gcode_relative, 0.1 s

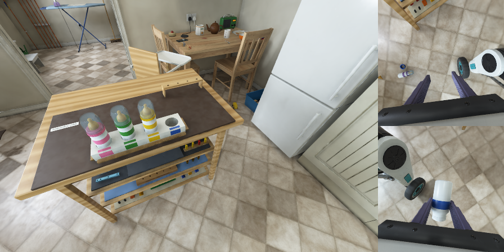R 40 -394 455, 18 8 -98, 44 -90 1, 53. L 78 392 522, -1 1 -100, 0 -100 -1, 69. Base. Head 0 46. Camera 151 0 1351, 70 0 -72, 0 -100 0

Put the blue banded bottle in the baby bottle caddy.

T1 G91 G1 X-0.7 Y-0.6 Z0.7 A0.5 B1.0 C-3.5 S40.2
